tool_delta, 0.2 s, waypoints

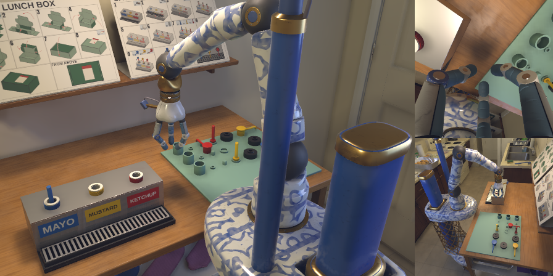R -101 616 1104, 0 100 0, 81 0 58, 26, tips 0 -21 146, 18 11 147, -18 10 147. Base. Camera 790, 1 47 88, 100 -2 0

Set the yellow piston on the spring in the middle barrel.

R503557505500500500501t500500500i501500500m500500500 B500500500
